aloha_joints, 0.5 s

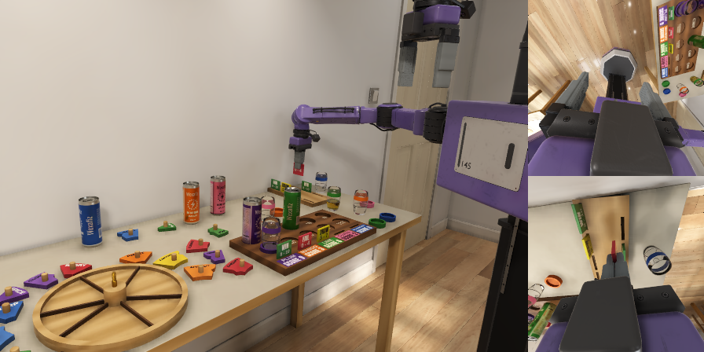R joints 87 96 88 67 -56 -102 58, 344 -732 121, 1 -1 -100, -83 -55 -1, 5. L joints 151 27 67 86 96 129 -172, 412 101 476, 0 0 -100, 0 -100 0, 94. Torso joints 679. Base. Camera 872 734 466, -24 -94 -25, -97 24 4
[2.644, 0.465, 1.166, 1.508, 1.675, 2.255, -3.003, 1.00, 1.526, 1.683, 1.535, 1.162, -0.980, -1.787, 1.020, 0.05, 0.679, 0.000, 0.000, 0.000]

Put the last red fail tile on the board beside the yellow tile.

[2.640, 0.470, 1.170, 1.516, 1.674, 2.249, -2.995, 1.00, 1.485, 1.861, 1.573, 1.740, -1.023, -1.746, 0.996, 0.05, 0.681, 0.000, 0.000, 0.000]
